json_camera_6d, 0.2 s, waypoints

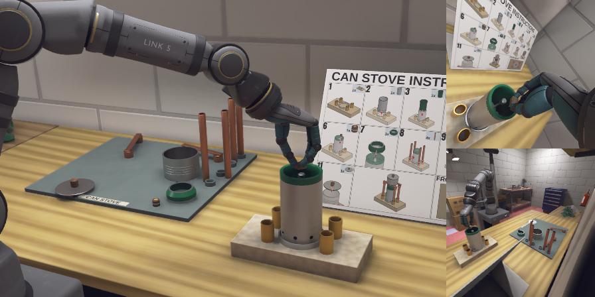R 132 18 982, 14 92 37, 98 -17 6, 6, tips 12 28 104, 18 51 106, 3 41 104. Base. Camera 573, -5 -93 -36
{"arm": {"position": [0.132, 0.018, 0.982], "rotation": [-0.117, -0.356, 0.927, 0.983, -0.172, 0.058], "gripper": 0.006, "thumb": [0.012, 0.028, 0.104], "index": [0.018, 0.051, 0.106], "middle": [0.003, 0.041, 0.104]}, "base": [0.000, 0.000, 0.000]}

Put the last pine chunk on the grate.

{"arm": {"position": [0.135, 0.032, 0.984], "rotation": [-0.109, -0.350, 0.930, 0.984, -0.174, 0.050], "gripper": 0.000, "thumb": [0.015, 0.038, 0.101], "index": [0.017, 0.040, 0.102], "middle": [0.003, 0.042, 0.103]}, "base": [0.000, 0.000, 0.000]}
